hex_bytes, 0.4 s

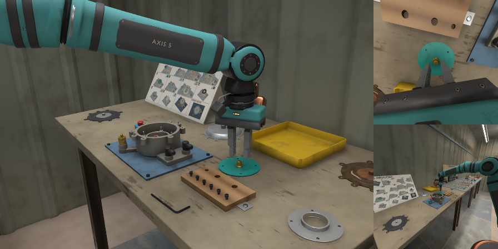R 116 341 732, 0 100 0, -86 0 50, 26. Base. Camera 383, -2 34 94, 100 5 0

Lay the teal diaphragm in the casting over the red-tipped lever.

7FE80C91A800800800C38800800800
